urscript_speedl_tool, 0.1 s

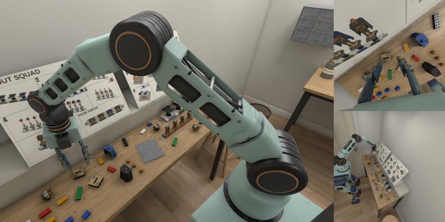R -325 563 414, 1 100 0, 90 0 43, 54. Base. Camera 635, 1 61 79, 100 -1 0

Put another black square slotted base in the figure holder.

speedl(in_tool([-0.011, -0.037, 0.042, 0.00, 0.00, 0.00]), a=5)
rq_move(156)
set_base([0.000, 0.000, 0.00])
